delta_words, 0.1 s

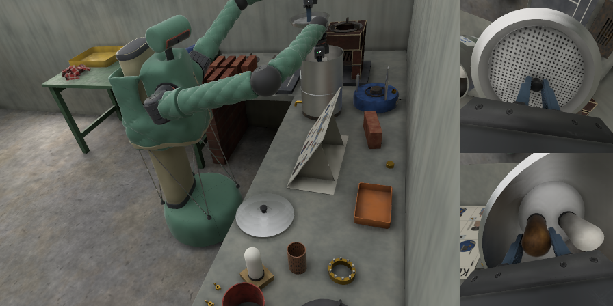R 326 731 1612, 0 100 0, 18 0 98, 49. L 346 588 1963, 0 100 0, 27 0 96, 21. Camera 1002, -10 58 80, 99 17 0

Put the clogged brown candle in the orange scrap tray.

R up 11 close 10 L right 0 close 21
